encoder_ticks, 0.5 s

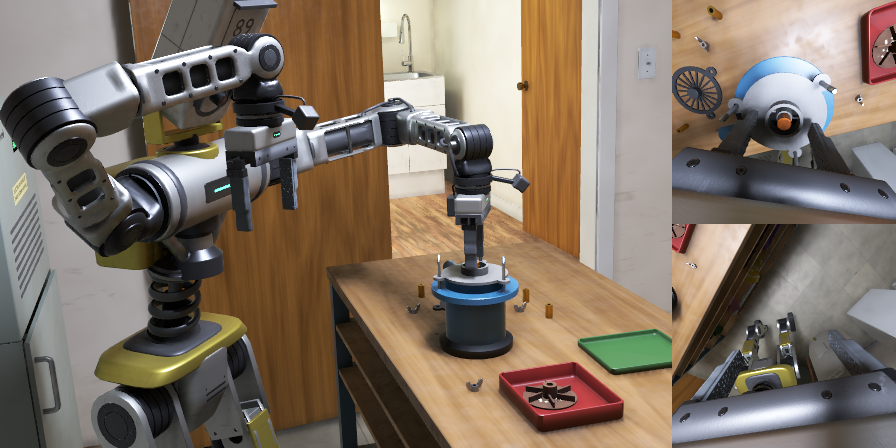R joints 144 48 -104 119 -47 97 -111, 296 -171 1224, 0 0 -100, 0 -100 0, 110. L joints 102 60 -100 103 -84 89 52, 439 288 1034, 0 0 -100, 16 -99 0, 66. Torso joints 461. Base. Camera 910 -1142 1497, -45 86 -25, 89 45 -6
3684,2595,862,3400,1519,3152,784,110,3210,2727,906,3223,1091,3059,2641,66,461,0,0,2048

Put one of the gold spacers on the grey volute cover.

3684,2594,862,3400,1519,3152,785,110,3269,2850,947,3290,1120,3152,2593,30,461,0,0,2048
